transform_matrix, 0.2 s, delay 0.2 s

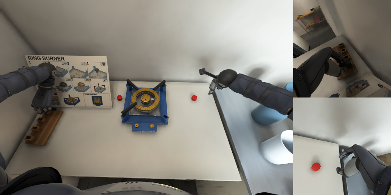R 623 -317 94, -1 0 -100, 90 -44 -1, 32, tips 15 23 124, 24 70 125, 7 71 126, -10 40 66, -22 39 60. L 421 588 77, 0 31 -95, 100 -1 0, 7, tips 15 -36 124, 23 -57 126, 6 -57 125, -10 -40 64, -21 -39 57. Base. Head 6 54. Camera 123 8 671, 58 6 -81, 10 -100 0
right matrix: 0.436 0.900 -0.007 0.623 0.900 -0.436 0.002 -0.317 -0.001 -0.007 -1.000 0.094; gripper: 0.032; thumb: 0.015 0.023 0.124; index: 0.024 0.070 0.125; middle: 0.007 0.071 0.126; ring: -0.010 0.040 0.066; little: -0.022 0.039 0.060
left matrix: 0.007 1.000 0.003 0.421 0.951 -0.008 0.309 0.588 0.309 0.001 -0.951 0.077; gripper: 0.007; thumb: 0.015 -0.036 0.124; index: 0.023 -0.057 0.126; middle: 0.006 -0.057 0.125; ring: -0.010 -0.040 0.064; little: -0.021 -0.039 0.057
base: 0.000 0.000 0.000
head: 0.099 0.950

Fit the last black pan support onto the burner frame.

right matrix: 0.337 0.942 0.002 0.621 0.942 -0.337 0.002 -0.287 0.003 0.001 -1.000 0.084; index: 0.024 0.071 0.125; middle: 0.007 0.071 0.125; little: -0.021 0.039 0.060
left matrix: 0.007 1.000 0.004 0.419 0.951 -0.008 0.309 0.585 0.309 0.001 -0.951 0.102; gripper: 0.000; thumb: 0.018 -0.063 0.112; index: 0.021 -0.042 0.120; middle: 0.006 -0.044 0.118; ring: -0.010 -0.040 0.059; little: -0.020 -0.040 0.054
head: 0.098 0.950
